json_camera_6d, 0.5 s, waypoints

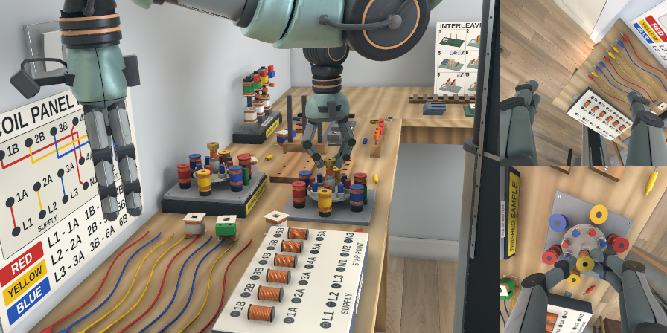R 166 -14 1190, 7 94 32, 99 -10 8, 19, tips 0 -18 146, 12 18 147, -12 18 147. L -151 15 619, 6 94 32, -34 -29 90, 126, tips 0 75 145, 12 -74 147, -12 -74 147. Base. Camera 1288, -5 -94 -32
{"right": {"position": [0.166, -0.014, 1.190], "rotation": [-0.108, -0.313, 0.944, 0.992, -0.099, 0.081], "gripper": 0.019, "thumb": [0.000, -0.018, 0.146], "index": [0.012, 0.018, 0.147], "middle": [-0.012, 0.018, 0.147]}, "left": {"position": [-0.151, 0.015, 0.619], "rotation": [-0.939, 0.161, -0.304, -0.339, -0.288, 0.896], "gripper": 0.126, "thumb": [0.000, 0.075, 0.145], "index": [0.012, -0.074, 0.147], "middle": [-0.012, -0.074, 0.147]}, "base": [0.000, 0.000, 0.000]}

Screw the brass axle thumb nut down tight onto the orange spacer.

{"right": {"position": [0.166, -0.015, 1.192], "rotation": [0.802, -0.247, 0.544, 0.593, 0.225, -0.773], "gripper": 0.002, "thumb": [0.000, -0.006, 0.141], "index": [0.012, 0.010, 0.144], "middle": [-0.012, 0.009, 0.144]}, "left": {"position": [-0.151, 0.015, 0.619], "rotation": [-0.939, 0.161, -0.304, -0.339, -0.288, 0.896], "gripper": 0.126, "thumb": [0.000, 0.075, 0.145], "index": [0.012, -0.074, 0.147], "middle": [-0.012, -0.074, 0.147]}, "base": [0.000, 0.000, 0.000]}
